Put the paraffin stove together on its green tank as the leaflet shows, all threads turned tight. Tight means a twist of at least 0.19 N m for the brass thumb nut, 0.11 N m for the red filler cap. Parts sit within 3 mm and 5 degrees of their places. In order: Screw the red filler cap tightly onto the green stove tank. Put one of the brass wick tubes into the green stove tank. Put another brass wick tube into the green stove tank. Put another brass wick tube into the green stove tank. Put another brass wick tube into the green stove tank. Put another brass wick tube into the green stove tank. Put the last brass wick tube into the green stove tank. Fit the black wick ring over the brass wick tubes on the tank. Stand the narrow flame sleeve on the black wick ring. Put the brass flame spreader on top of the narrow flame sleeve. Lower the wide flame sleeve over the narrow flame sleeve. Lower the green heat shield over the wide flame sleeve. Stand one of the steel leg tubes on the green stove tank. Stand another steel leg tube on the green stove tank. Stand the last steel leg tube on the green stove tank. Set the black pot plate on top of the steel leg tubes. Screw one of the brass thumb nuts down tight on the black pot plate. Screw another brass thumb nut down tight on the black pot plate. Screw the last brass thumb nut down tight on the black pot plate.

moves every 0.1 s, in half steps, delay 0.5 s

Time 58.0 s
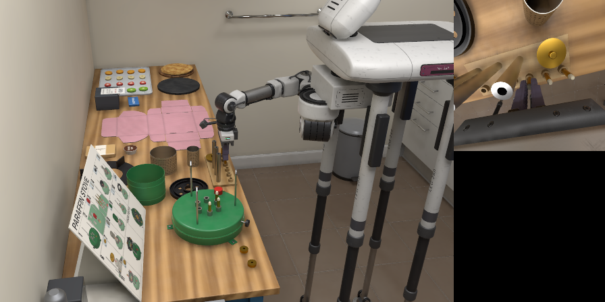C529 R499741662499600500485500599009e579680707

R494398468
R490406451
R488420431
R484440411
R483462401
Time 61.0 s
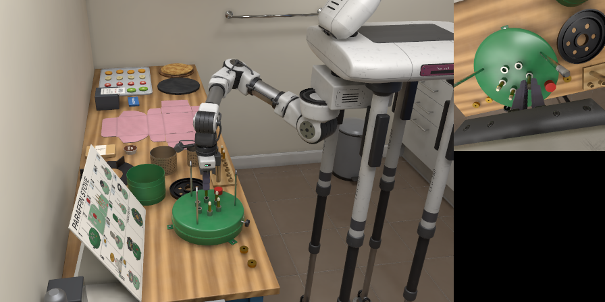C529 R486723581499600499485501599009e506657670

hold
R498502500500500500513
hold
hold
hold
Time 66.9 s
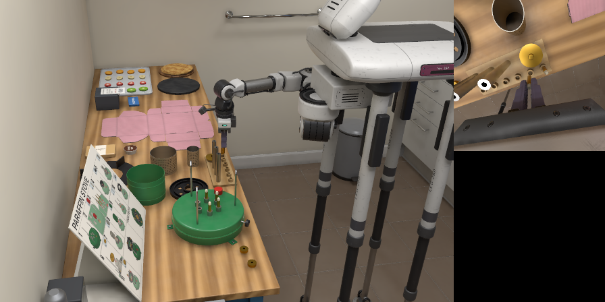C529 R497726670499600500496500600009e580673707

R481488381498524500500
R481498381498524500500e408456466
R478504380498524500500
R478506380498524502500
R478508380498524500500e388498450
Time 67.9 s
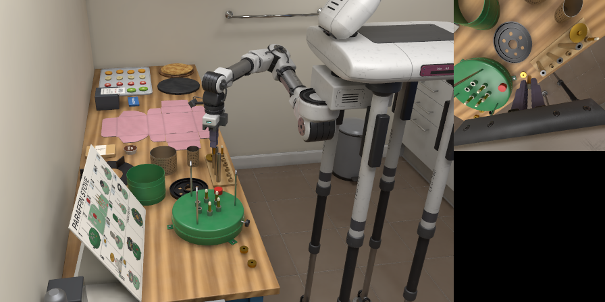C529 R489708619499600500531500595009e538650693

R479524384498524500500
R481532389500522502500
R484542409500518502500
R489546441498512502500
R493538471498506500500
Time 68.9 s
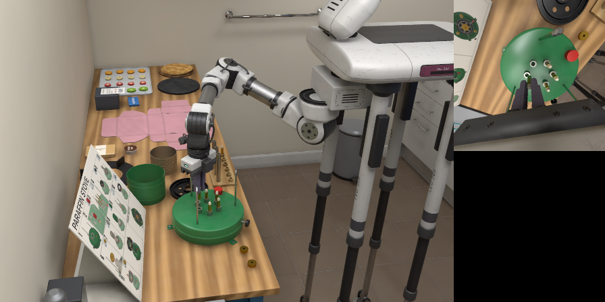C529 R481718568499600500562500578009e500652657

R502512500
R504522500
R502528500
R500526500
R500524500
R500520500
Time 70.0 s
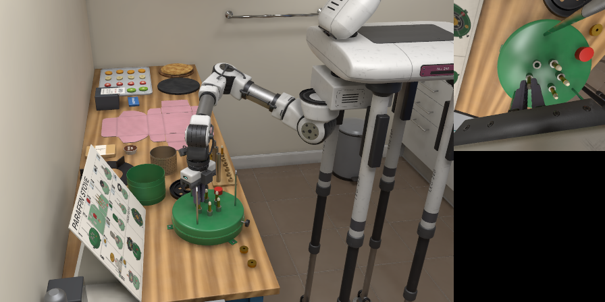C529 R481727566500600500563501578009e498656655

hold
hold
hold
hold
R500488500
R500468500
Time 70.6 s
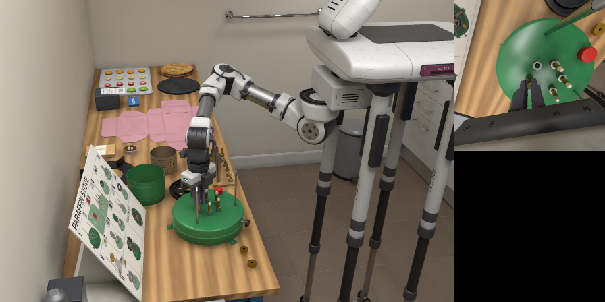C529 R481728566499600500563501578010e497657655

R501450512
R506440536500496500500
R509446563500490500500
R512458589500486500500
R514476605500484500500
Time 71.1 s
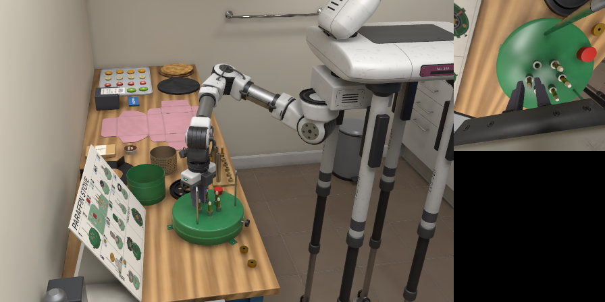C529 R481726566499600499563501578022e498656655

R515486611500482500500
R515494613500482498500
R517498613502482498500
R517500613502482500500
R517500611502482500500
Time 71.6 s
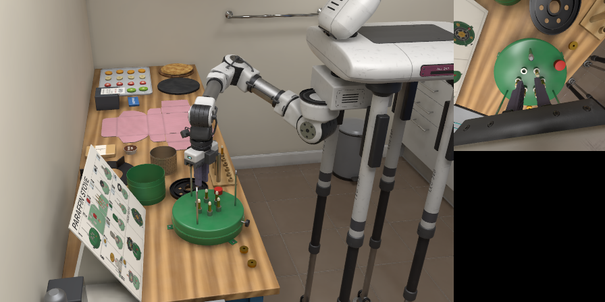C529 R483714583499600499556501583022e509652671

R515502611500482500500
R515502611500482500500
R515502611502482500500
R515500613502484500500
R515502613502484500500
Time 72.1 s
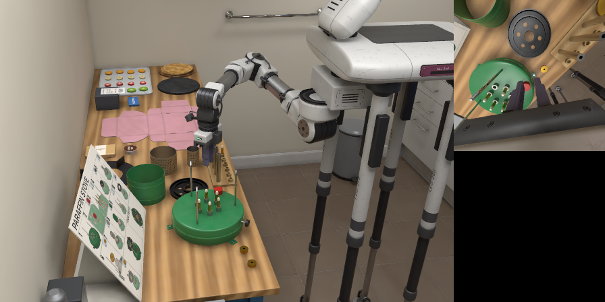C529 R486713608499600499544501590022e526656688

R517504613500482498500
R517506611500482498500
R515510611502482500500
R514518609502482500500
R514526607502482500500
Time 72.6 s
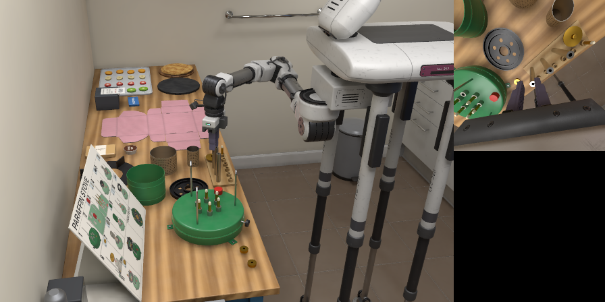C529 R490714636499600500530501595022e550664702

R513540599500484500500e561530503
R512558587502486500500
R509566563502490500500
R506562536
R502544514
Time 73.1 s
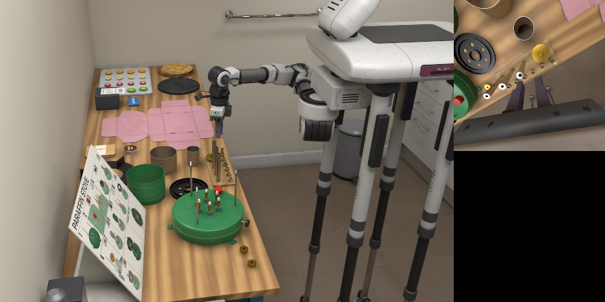C529 R494717667499600500513500599022e575674707

R500522504
hold
hold
hold
R500520500
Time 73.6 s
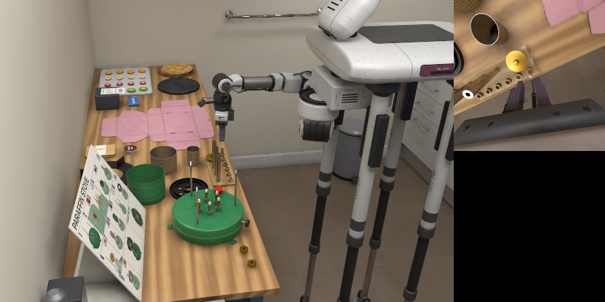C529 R496731681499600500506500600022e583682707

R500542500
R500550500
R500538500
R500522500
hold
hold
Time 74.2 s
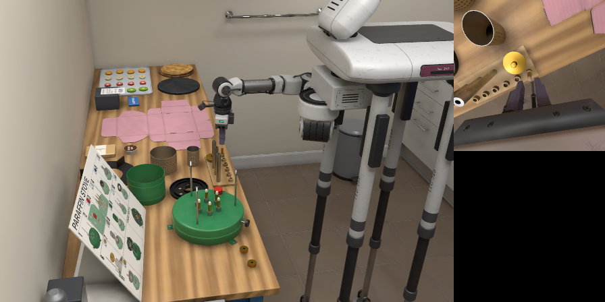C529 R496736681499600501506500600022e583684707

hold
R500500500500500500478
hold
hold
hold
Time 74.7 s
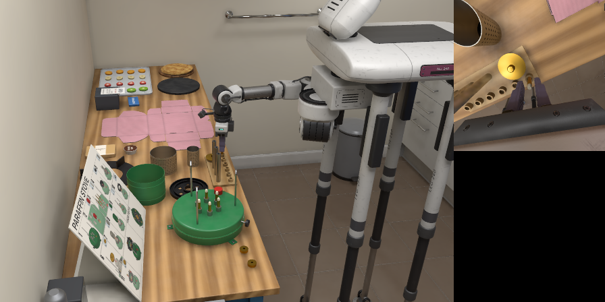C529 R496741681499600500506500600022e583686707

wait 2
R500486500
R500462500
R500432496
R499406488
R495394470
R492394449500502500500
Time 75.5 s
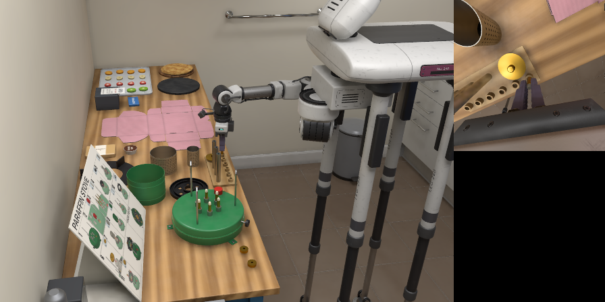C529 R496741681499600500506500600009e583686707

R488410427
R483430407498504500500
R482452393498504500500
R481470385498504500500
R481486381500504500500
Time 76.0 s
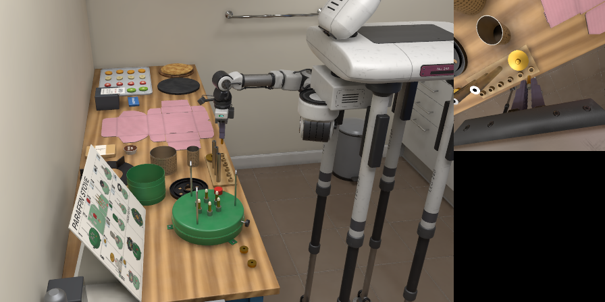C529 R495721677499600501506499600009e580674707

R478498380500504500500
R478506380498504500500
R480508379498504500500
R480508379498506500500
R480508379
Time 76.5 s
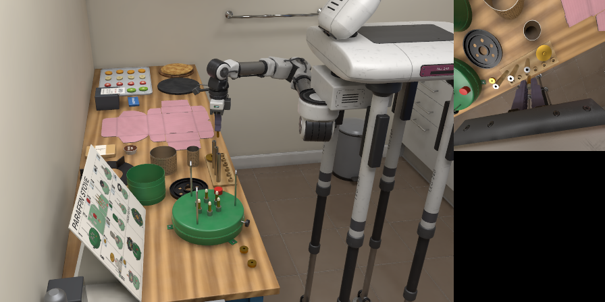C529 R491707652499600500509500600009e562664705

R479508382498504500500
R481508381500504500500
R480512379500506500500
R480516379e408482416
R479524384498504502500e418488415
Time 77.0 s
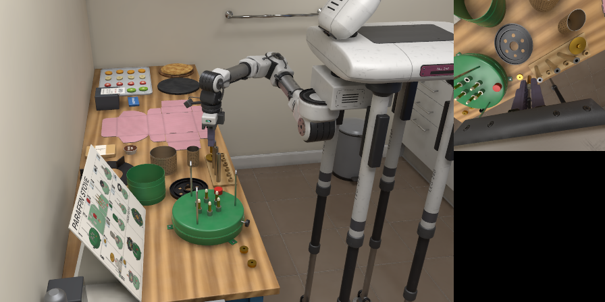C529 R487708622499600500514500599009e536657695

R479532390498504502500
R484542409
R489546439498502500500
R495538470
R499520490
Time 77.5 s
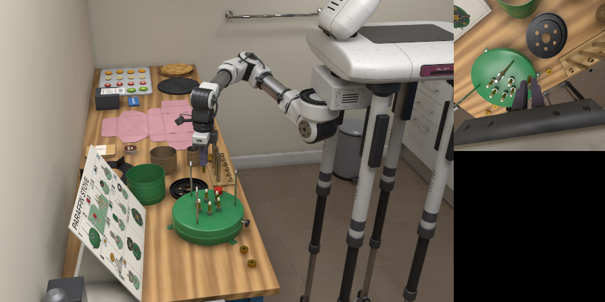C529 R482711595500600500517500599009e516653679

hold
hold
hold
R500512500
R500522498
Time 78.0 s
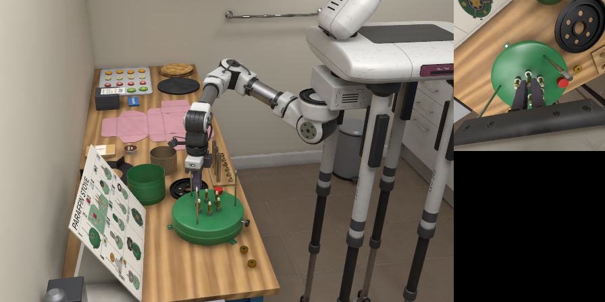C529 R479721575499600499519501598009e502656664

R500528498
R502526500
R502522500
R500520500
hold
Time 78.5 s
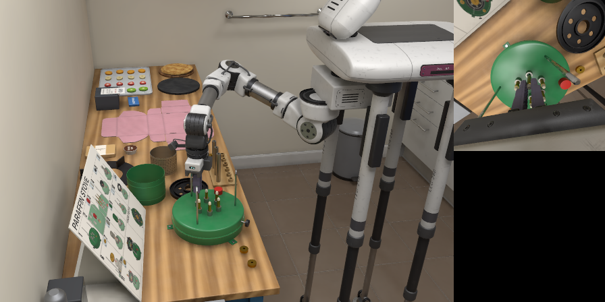C529 R479723575499600499519501598009e502657664

R500506500
hold
hold
R500502500500500500513
hold
